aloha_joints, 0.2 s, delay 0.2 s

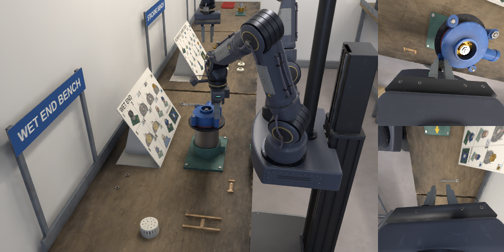R joints -16 5 -15 84 -19 92 81, 402 -307 402, 0 0 -100, 99 15 0, 25. L joints -22 21 18 119 -26 58 -113, 315 46 220, 0 0 -100, 17 -98 0, 12. Torso joints 527. Base. Camera 181 1218 888, 18 -84 -52, -98 -19 -3
[-0.387, 0.361, 0.315, 2.075, -0.448, 1.005, -1.975, 0.11, -0.274, 0.090, -0.260, 1.460, -0.323, 1.600, 1.422, 0.23, 0.527, 0.000, 0.000, 0.000]

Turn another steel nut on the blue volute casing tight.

[-0.302, 0.373, 0.417, 2.072, -0.488, 1.026, -2.464, 0.24, -0.274, 0.090, -0.260, 1.460, -0.323, 1.600, 1.422, 0.23, 0.527, 0.000, 0.000, 0.000]
